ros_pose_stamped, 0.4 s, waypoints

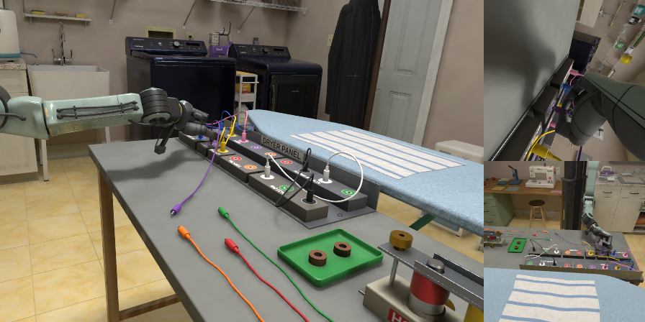R 552 -387 61, 59 -71 -39, 76 65 -2, 0, tips 23 40 129, 26 65 131, 8 54 76, -13 52 67. Base. Camera -463 -716 329, 93 22 -31, 25 -97 6
pose: {position: {x: 0.5517, y: -0.3873, z: 0.0614}, orientation: {x: 0.345, y: 0.759, z: -0.240, w: 0.498}}
gripper: {position: 0.0003}
thumb: {thumb_x: 0.0234, thumb_y: 0.0401, thumb_z: 0.1285}
index: {index_x: 0.0257, index_y: 0.0647, index_z: 0.1313}
middle: {middle_x: 0.0083, middle_y: 0.0542, middle_z: 0.0757}
ring: {ring_x: -0.0134, ring_y: 0.0522, ring_z: 0.0673}
base: {forward: 0.0000, left: 0.0000, turn_left: 0.000}

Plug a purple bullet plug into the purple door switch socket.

pose: {position: {x: 0.5517, y: -0.3873, z: 0.0553}, orientation: {x: 0.345, y: 0.759, z: -0.240, w: 0.498}}
thumb: {thumb_x: 0.0257, thumb_y: 0.0523, thumb_z: 0.1234}
index: {index_x: 0.0267, index_y: 0.0529, index_z: 0.1242}
middle: {middle_x: 0.0083, middle_y: 0.0542, middle_z: 0.0758}
ring: {ring_x: -0.0134, ring_y: 0.0522, ring_z: 0.0674}
